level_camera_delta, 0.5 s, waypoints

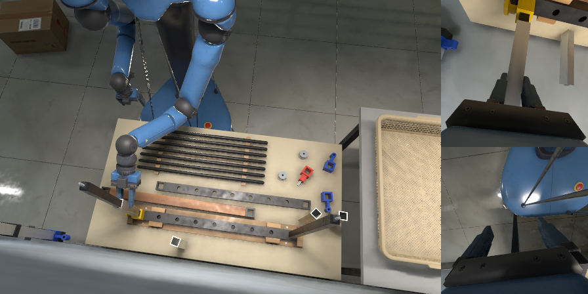R -463 1423 746, 1 100 7, 100 0 -6, 94. L -368 1160 194, -11 58 -81, 99 0 -13, 32. Base. Camera 2010, -1 94 33, 100 2 0

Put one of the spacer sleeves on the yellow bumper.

R500500500 L500526500500500501468 B500500500
